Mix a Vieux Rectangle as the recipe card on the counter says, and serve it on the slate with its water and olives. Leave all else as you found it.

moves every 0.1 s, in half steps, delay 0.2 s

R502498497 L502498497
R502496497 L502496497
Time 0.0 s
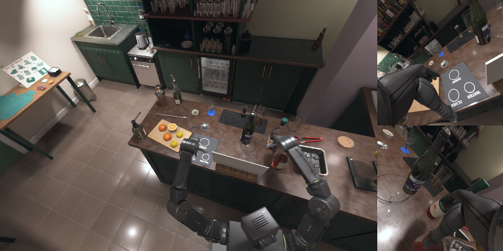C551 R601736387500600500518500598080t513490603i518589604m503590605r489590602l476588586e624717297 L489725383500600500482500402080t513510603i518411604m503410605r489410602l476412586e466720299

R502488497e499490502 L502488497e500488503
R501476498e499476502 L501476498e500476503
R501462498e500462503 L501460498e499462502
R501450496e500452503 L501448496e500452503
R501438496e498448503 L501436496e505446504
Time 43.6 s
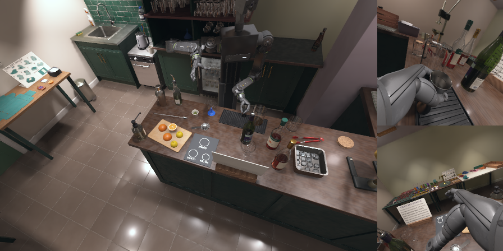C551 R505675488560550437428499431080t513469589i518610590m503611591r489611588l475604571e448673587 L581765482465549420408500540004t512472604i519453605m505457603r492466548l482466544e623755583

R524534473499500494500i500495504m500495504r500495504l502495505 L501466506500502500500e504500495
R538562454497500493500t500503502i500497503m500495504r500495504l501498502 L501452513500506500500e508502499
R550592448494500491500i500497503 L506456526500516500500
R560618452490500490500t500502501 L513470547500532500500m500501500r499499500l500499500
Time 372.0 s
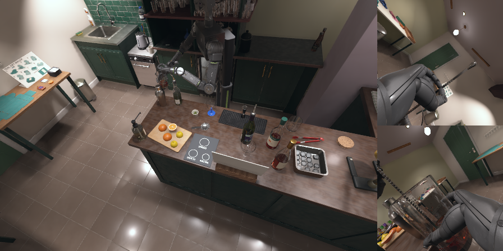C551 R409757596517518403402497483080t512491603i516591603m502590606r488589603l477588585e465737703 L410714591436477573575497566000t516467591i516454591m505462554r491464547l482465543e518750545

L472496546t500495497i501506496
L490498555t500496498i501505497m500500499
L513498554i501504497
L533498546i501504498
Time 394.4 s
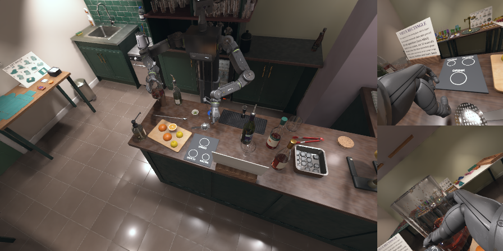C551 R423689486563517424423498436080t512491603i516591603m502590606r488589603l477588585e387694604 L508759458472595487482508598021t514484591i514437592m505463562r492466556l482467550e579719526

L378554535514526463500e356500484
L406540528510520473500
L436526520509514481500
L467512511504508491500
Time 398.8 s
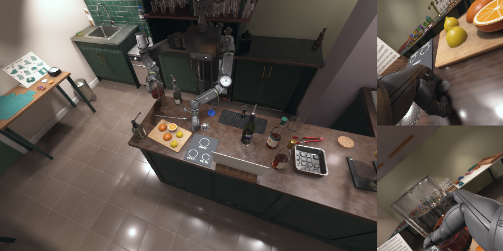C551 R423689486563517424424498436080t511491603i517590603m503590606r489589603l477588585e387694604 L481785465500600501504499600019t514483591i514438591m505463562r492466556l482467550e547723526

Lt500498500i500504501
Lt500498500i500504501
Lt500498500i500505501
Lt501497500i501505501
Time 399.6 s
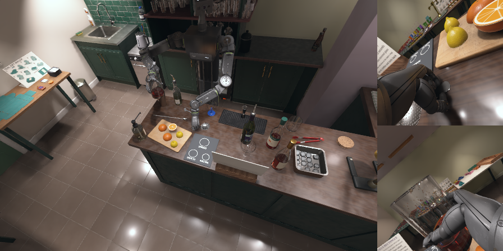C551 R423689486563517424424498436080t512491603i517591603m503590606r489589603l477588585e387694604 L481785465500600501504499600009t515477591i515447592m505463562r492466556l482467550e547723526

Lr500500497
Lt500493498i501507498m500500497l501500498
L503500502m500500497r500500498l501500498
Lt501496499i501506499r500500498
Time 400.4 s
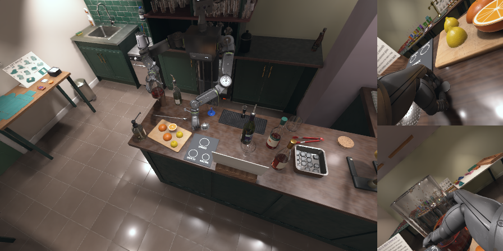C551 R423689486563517424424498436080t512491603i517591603m503590606r489589603l477588585e387694604 L481785465500600501504499600008t515476590i515447591m505463556r492466551l483467546e547723526

L503492502501500513500
L503482502502500524500
L505472504501498536500
L506460502501498543500
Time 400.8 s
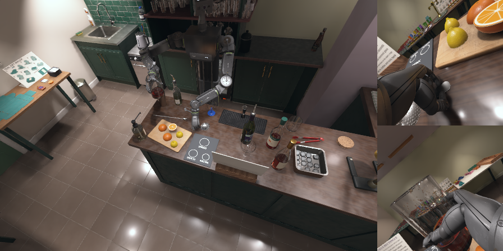C551 R423690486563517424424498436080t512491603i517591603m503590606r489589603l477588585e387694604 L481785465496600501504499600008t515475590i515447591m505463556r492465550l482466545e550724526

L506456505500498547500
L506454502501500550500
L506454502501500550500
Rt500537500 L504452501501500550500
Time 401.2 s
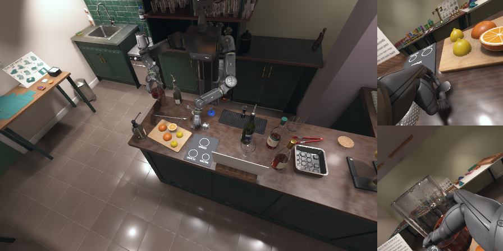C551 R423689486563517424424498436080t512491603i517591603m503590606r489589603l477588585e387694604 L481779465473596502503499600008t515475590i515447592m505463557r492465550l482466545e561726527

L505452504501498550500e551506512
L505452504501498550500
L505456504500498547500
L505464504500500537500
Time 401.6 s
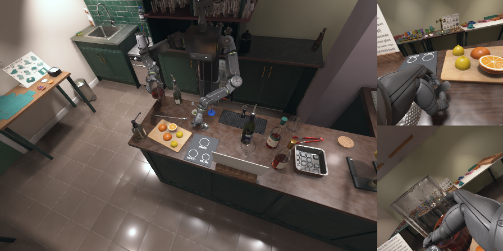C551 R423690486563517424424498436080t512491603i517591603m503590606r489589603l477588585e387694604 L480771465446584503503499600007t515475590i515447592m505463557r492465550l482466545e570727529

L503472502500500527500
Lt499498500i501504498r500500501
hold
hold
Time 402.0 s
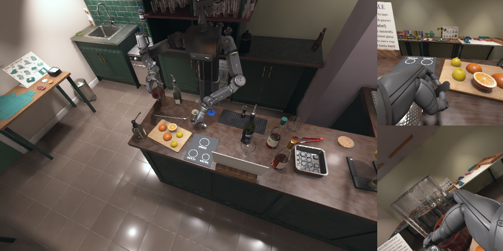C551 R423689486563517424424498436080t512491603i517591603m503590606r489589603l477588585e387694604 L480765465430572503503499600007t515475590i515447592m505463557r492465550l482466545e574728531

hold
hold
hold
hold
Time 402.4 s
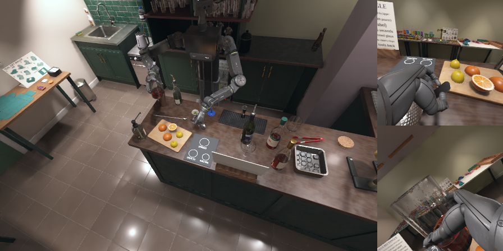C551 R423689486563517424424498436080t512491603i517591603m503590606r489589603l477588585e387694604 L480764465429570503503499600008t514476591i515448591m505463557r492465551l482466546e574728531

hold
hold
hold
hold
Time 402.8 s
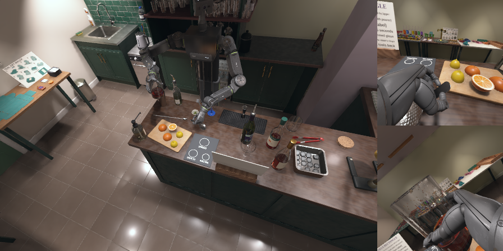C551 R423689486563517424424498436080t512491603i517591603m503590606r489589603l477588585e387694604 L480764465429571503503499600008t514476591i515448591m505463557r492465551l482466546e574728531

hold
hold
hold
hold
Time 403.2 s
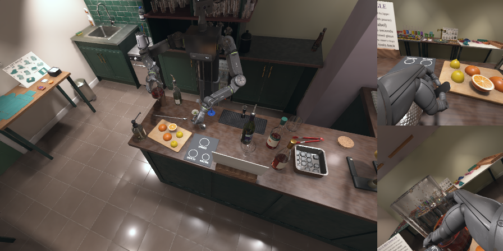C551 R423689486563517424424498436080t512491603i517590603m503590606r489589603l477588585e387694604 L480764465429571503503499600008t514476591i515448591m505463557r492465551l482466546e574728531

hold
hold
hold
hold
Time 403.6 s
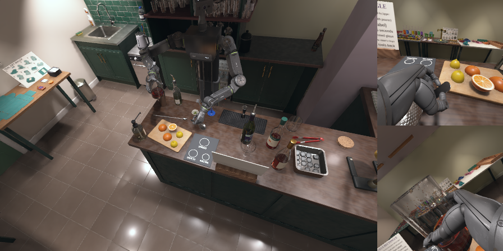C551 R423689486563517424424498436080t512491603i517591603m503590606r489589603l477588585e387694604 L480764465429571503503499600008t514476591i515448591m505463557r492465551l482466546e574728531

hold
hold
R508488503 L503488502500500507500
R512476504500502500500 L503476502499500514500
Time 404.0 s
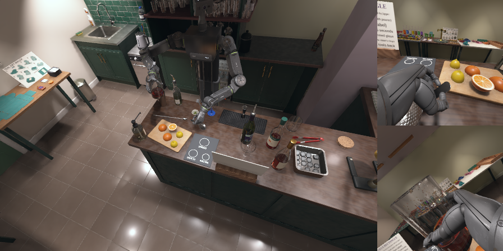C551 R423689486563517424424498436080t512491603i517590603m503590606r489589603l477588585e387694604 L480764465429571503503499600008t514476591i515448591m505463557r492465551l482466546e574728531

R520454502500504500500 L505456504500498527500
R529436501500506500500 L504440505500498537500
R534422500 L505426504499498546500
R534420500 L503420502498498550500
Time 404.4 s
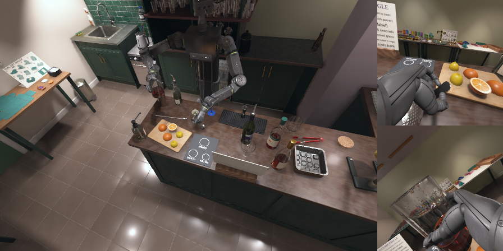C551 R425685486562517424423499437080t512491603i517590603m503590606r489589603l477588585e387692602 L480760465423564503503499600008t514476591i515448591m505463557r492465551l482466546e577729532

R529434501 L505422504500498552500t501497498
R519452501e505476479 L502424504500500554500
R512472501e503486490 L502432504500500554500
Re502492494 L502438504500500554500
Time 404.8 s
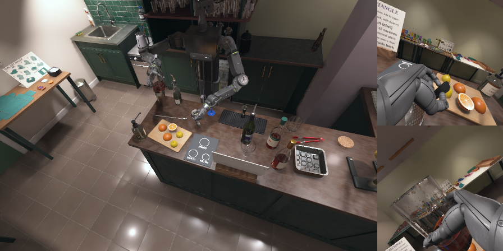C551 R430674485561517423422499438080t512491603i517591603m503590606r489589603l477588585e388688598 L480747465408540502502500600008t514476591i515448591m505463557r492465551l482466546e580730535

L502446504500498552500
L501448506499498549500
L492444511499502542500
L483436520501504533500
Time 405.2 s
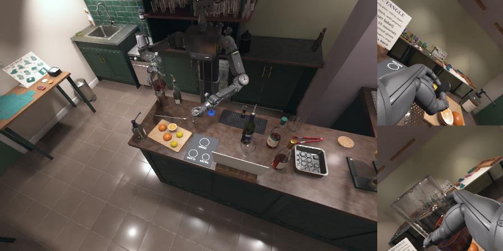C551 R430672485561517423422499438080t512491603i517590603m503590606r489589603l477588585e388686597 L479736465401510502502500600008t514476591i515448591m505463557r492465551l482466546e580731537

L468422531500508520500
L458412541499510509500
L446402550499512502500
L444400553498512499500
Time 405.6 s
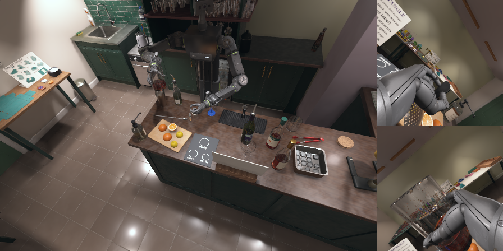C551 R430672485561517423422499438080t512491603i517590603m503590606r489589603l477588585e388687597 L476724468400492504504499600008t514476591i515448591m505463557r492465551l482466546e577733537

L448406551e453510490
L454416546498506499500e454508489
L467436535e460504491
L480454525500502500500e470500493
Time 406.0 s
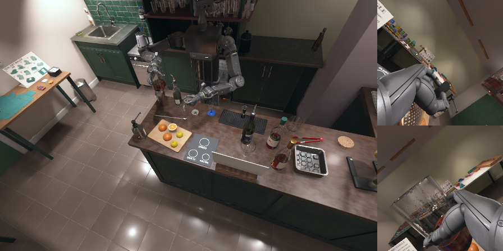C551 R430672485561517423422499438080t512491603i517590603m503590606r489589603l477588585e388687597 L467708476401493510510500599008t514476591i515448591m505463557r492465551l482466546e570735537

R504494505499502502500 L489474515e482498494
Le491498496
hold
hold
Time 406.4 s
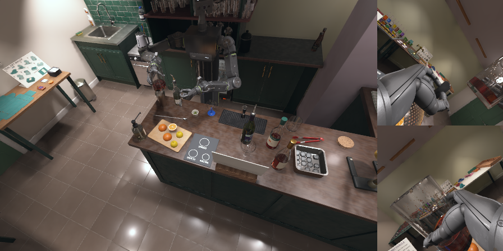C551 R430672485561517422421498438080t512491603i517590603m503590606r489589603l477588585e388687597 L462701480401493511511500599008t514476591i515448591m505463557r492465551l482466546e566735536

hold
hold
hold
R505496504 L504498505
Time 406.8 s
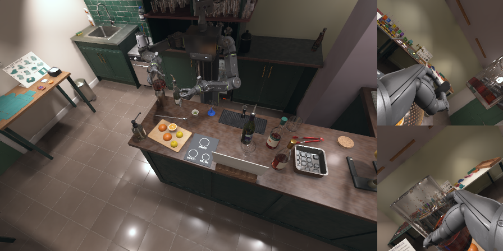C551 R430672485560517422421498438080t512491603i517590603m503590606r489589603l477588585e388687597 L462701480401493511511500599008t514476591i515448591m505463557r492465551l482466546e566735536

Rt502537500i499472504m501482501r502488502
L502498504
L502498504
hold
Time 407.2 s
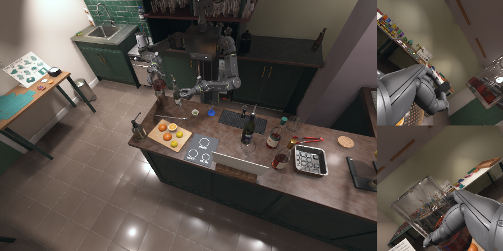C551 R430672485560517422421498438080t512491603i517590603m502590606r489589603l477588585e388687597 L462701480401493511511500599008t514476591i515448591m505463557r492465551l482466546e566735536

hold
B497502502
B489509508
B477518517
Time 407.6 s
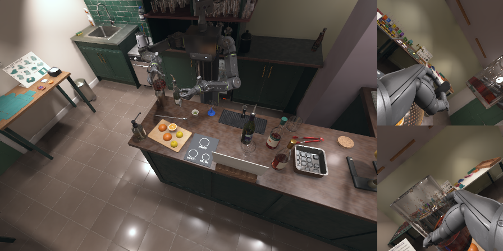C551 R430672485560517422421498438080t512491603i516591603m502590606r489589603l477588585e389687597 L462701480401493511511500599008t514476591i515448591m505463557r492465551l482466546e566736537

B465526525
B457532531
B453535533
R505494506500500500500 B454535533
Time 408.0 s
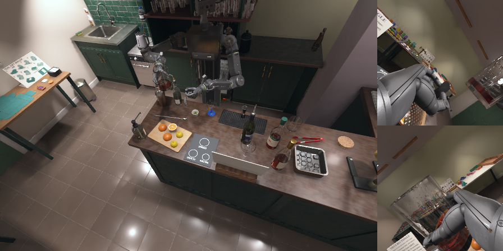C551 R449672487565517426425499434080t512491603i516591603m502590606r489589603l477588585e404687598 L481702484400494506506500600008t514476591i515448591m505463557r492465551l482466546e587736550

B458532530
B466526525
B476517517
B489508508
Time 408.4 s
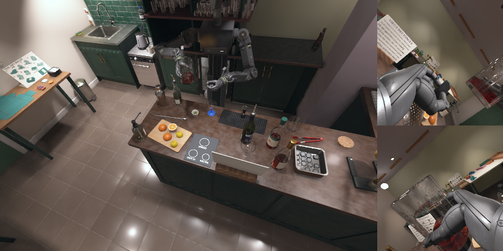C551 R484671497571517432431498427080t513491603i516590603m502590606r489589603l477588585e426687600 L517701496400493497496500600008t514476591i515448591m505463557r492465551l482466546e611735568

hold
hold
hold
hold
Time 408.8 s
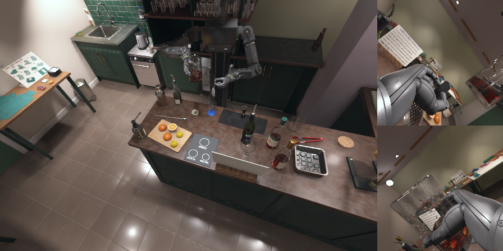C551 R490672498573517434433498426080t513491603i516590603m502590606r489589603l477588585e429687601 L523701498400493494494500600008t514476591i515448591m505463557r492465551l482466546e614735571

hold
hold
Rt500537500i501472504r501489502
hold
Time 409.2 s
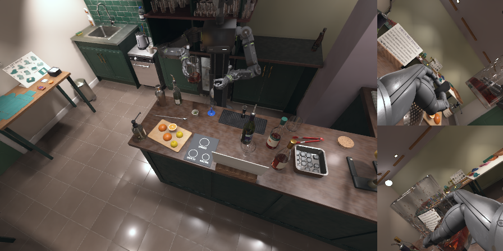C551 R490672498573517434433498426080t513491603i516590603m502590606r489589603l477588585e429687601 L522701498400493494494500600008t514476591i515448591m505463557r492465551l482466546e615736572

hold
hold
hold
hold
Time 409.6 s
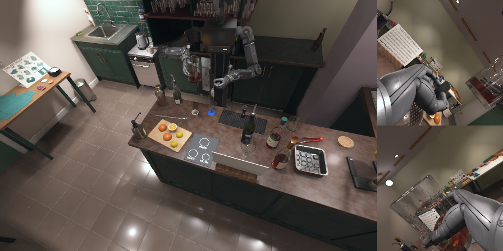C551 R490672498573517434433499426080t512491603i517590603m502590606r489589603l477588585e429687601 L522702498400493494494500600008t514476591i515448591m505463557r492465551l482466546e615735571

hold
hold
hold
hold
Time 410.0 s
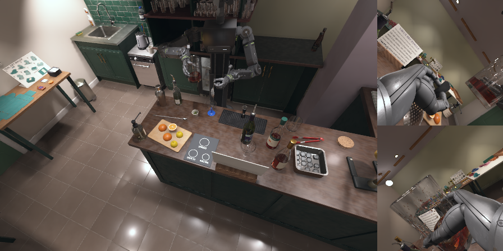C551 R490672498573517434433498426080t512491603i517590603m502590606r489589603l477588585e429687601 L522701499400493494494500600008t514476591i515448591m505463557r492465551l482466546e615736571

hold
R505506506499498504500
R507522507497494510500
R510550507494488523500
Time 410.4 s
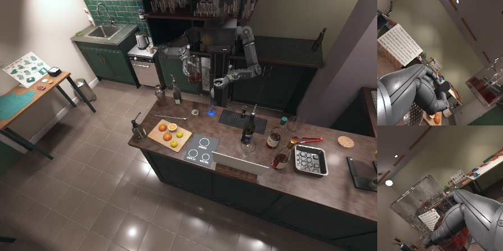C551 R490672498573517434433498426080t512491603i517590603m502590606r489589603l477588585e429687601 L522701498400493494494500600008t514476591i515448591m505463557r492465551l482466546e615736571

R510576507489484536500
R509604509485484548500
R509622511480486555500e500550517
R508632516477494560500e507566517
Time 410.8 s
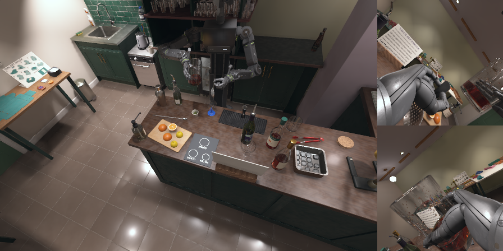C551 R491681498574525438439486422080t512491603i517590603m502590606r489589603l477588585e429691603 L522701498400493494494500600008t514476591i515448591m505463557r492465551l482466546e615736571

R508638516474504560500e515580516
R510638517475514558500e528594513
R514640518476524557500e537600510 L504498505
R520636517478532554500e549602504 L509500509501500496500
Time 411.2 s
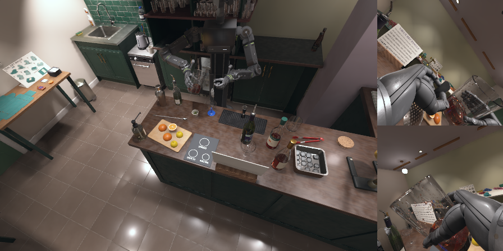C551 R492705500565541435451457424080t512491603i517590603m502590606r489589603l477588585e430704606 L522701498400493494494500600008t514476591i515448591m505463557r492465551l482466546e615735571

R526634519481540550500e562600496 L514502515500502490500
R531624518485542544500e571592490 L515502521501502481500
R533608516487540538500e575580485 L508500523500502473500
R529580514492532529500e563558484 L486502522501504468500
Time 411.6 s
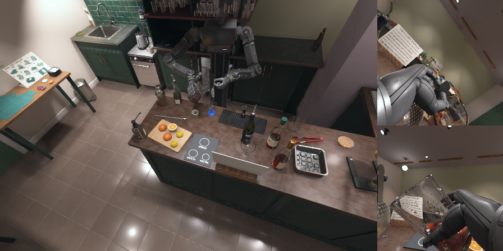C551 R493729502537548421455435439080t513491603i517590603m503590606r489589603l477588585e439721607 L523702499400497495495500600008t514476591i515448591m505463557r492465551l482466546e617735571

R522552511496524519500 L464504519502506467500
R513526507 L456506513502506474500
L462506512501506481500
L477504508
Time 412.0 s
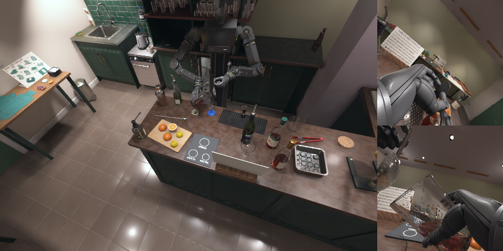C551 R497743503515549414456425450080t514490603i517590603m503590606r489589603l477588585e448729605 L521703502401514497497500600008t514476591i515448591m505463557r492465551l482466546e617731567

L490500507499502494500
L499498504
R502494504499500502500
hold
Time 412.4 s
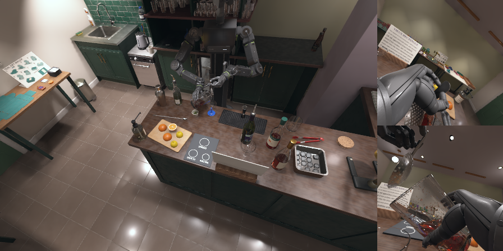C551 R497744503513549414456425451080t514490603i517590603m503590606r489589603l477588585e449729605 L516704503402520499499500600008t514476591i515448591m505463557r492465551l482466546e615730566

L502498504
hold
hold
Rt498537500
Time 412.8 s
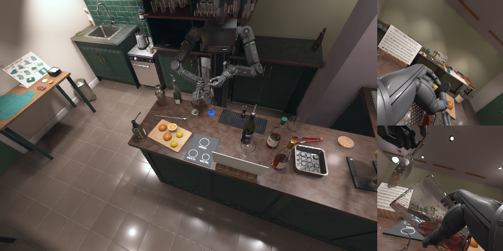C551 R498744503513549414456425451080t514490603i517590603m503590606r489589603l477588585e449729605 L517704503402521499499500600008t514476591i515448591m505463557r492465551l482466546e615730566

hold
hold
hold
hold
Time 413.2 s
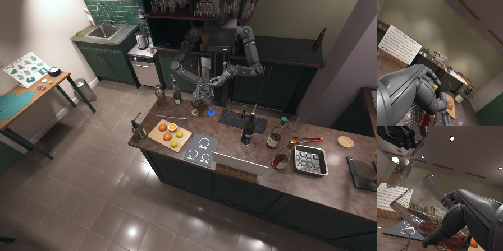C551 R498744503513549414456425451080t514490603i517590603m503590606r489589603l477588585e449729605 L517704503402521499499500600008t514476591i515448591m505463557r492465551l482466546e615730566

hold
hold
R498498503499500504500 L496504502
R496500502500500507500 L490512500
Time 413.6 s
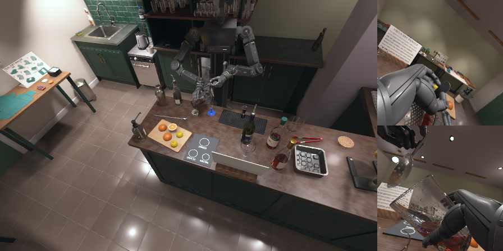C551 R497744503513549414456425451080t514490603i517590603m503590606r489589603l477588585e449729605 L517704503402521499499500600008t514476591i515448591m505463557r492465551l482466546e615730566

R493504500501500513500 L481522499500500497500
R490506497501502516500t497537500m502482501 L477526498
R490506497500502517500 L478526499
R493502500499502514500 L481522499500500497500
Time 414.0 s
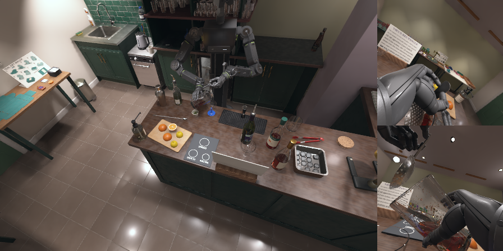C551 R497745503511549414459423451080t514490603i517590603m503590606r489589603l477588585e448729605 L515707503402521499499500600008t514476591i515448591m505463557r492465551l482466546e613731566

R496496502499500514500 L482520501500500500500
R500492503501500516500 L482518501500500503500
R502488504500500517500 L486516502499500504500
R504488505499500519500 L492512504500500507500
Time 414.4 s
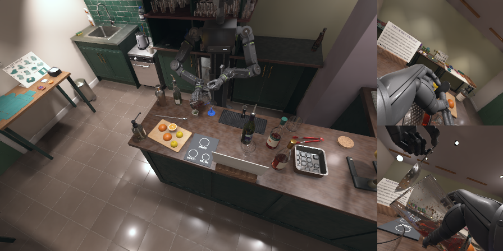C551 R495746502506550414466420451080t513490603i518590603m503590606r489589603l477588585e448728604 L511711502402522499499500600008t514476591i515448591m505463557r492465551l482466546e610732567

R504488505499500519500 L502508504499500509500
R505490504498500516500 L512504504499500512500
R505490504499500514500 L516502505499500514500
R505490504501500513500 L518502503501500513500
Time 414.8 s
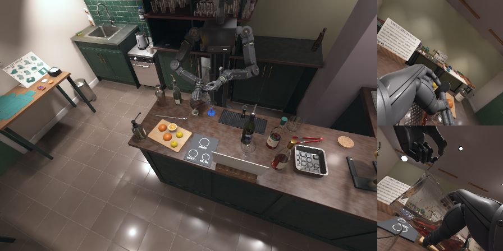C551 R495745502500551414474417451080t513490603i518590603m504590606r489589603l477588585e448728604 L509713502402518499499500600008t514476591i515448591m505463557r492465551l482466546e609734568

R505490504500500510500 L515500503499500512500
R502492504499500509500 L512500504
R502494504500500507500 L509500504500500507500
R502494504500500507500 L506500505
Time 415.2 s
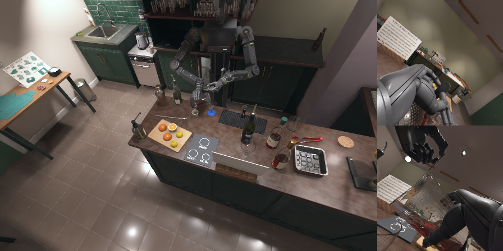C551 R495744502497551414480415451080t513490603i518590603m504590606r489589603l477588585e448727603 L512714502401511499499500600008t514476591i515448591m505463557r492465551l482466546e611736570

L506500505500500507500
R504492505498500506500 L509498504
R505492504498500506500 L509498504498500506500
R505492504500500507500 L509498504498500506500
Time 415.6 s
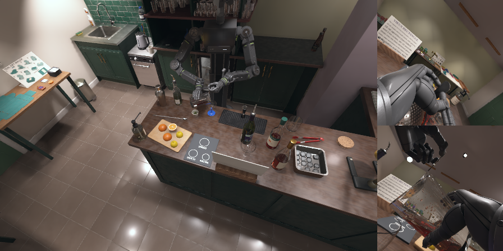C551 R495743502495550414482415451080t513490603i518590603m504590606r489589603l477588585e448727603 L513714502400507499499500600008t514476591i515448591m505463557r492465551l482466546e611736571

R503492502500500507500 L509500504500500507500
R502492504 L508500503
R502492504498500506500 L508498503501500506500
R504492505500500507500e499492492 L508498503499500504500
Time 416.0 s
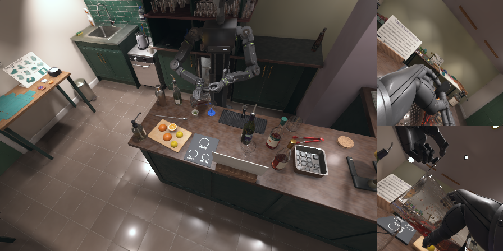C551 R496743502493550414486414451080t513490603i518590603m504590606r489589603l477588585e448727603 L514714502400504499499501600008t514476591i515448591m505463557r492465551l482466546e612737572

R504492505500500507500 L509498504498500506500
R502490504500500507500 L509498504498500506500
R502492504 L509498504500500507500
R503492502498500506500 L508500503
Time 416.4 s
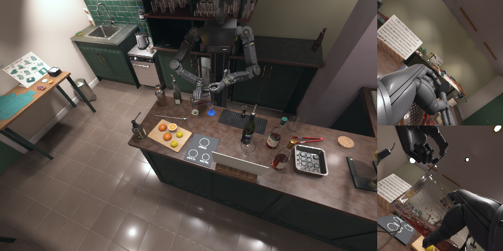C551 R496742502492550414489413451080t513490603i518590603m504590606r489589603l477588585e447726602 L515714502400501499499501600008t514476591i515448591m505463557r492465551l482466546e613737573

R505492504500500507500 L508500503501500506500
L508500503500500507500t502497499i500503499
R504492505501500506500 L508500506
R502492504498500506500 L508498506498500506500
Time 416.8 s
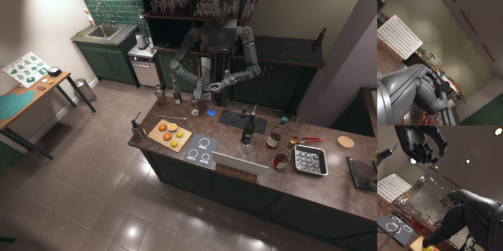C551 R496742502490549413492413452080t513490603i518590603m504590606r489589603l477588585e447726602 L516714502400498499499500600008t514476591i515448591m505463557r492465551l482466546e614737573

R502492504498500506500 L509498504498500506500
R502492504500500507500 L508498503500500507500
R504492505500500507500 L508500503
L508500503501500506500
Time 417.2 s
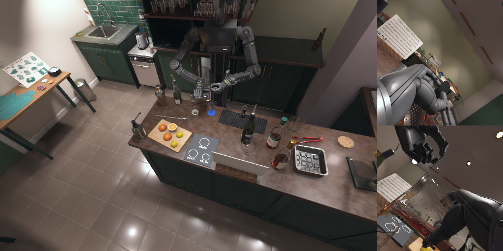C551 R496741502488549413494413452080t513490603i518590603m504590606r490589603l477588585e447725601 L518714502400494499499501600008t515476591i515448591m505463557r492465551l482466546e615738574

R505492504498500506500 L509500504499500504500
R503492502498500506500 L509500504498500506500
R505492504500500507500 L509500504498500506500
Ri500473504m500482501r502489502 L506500505500500507500
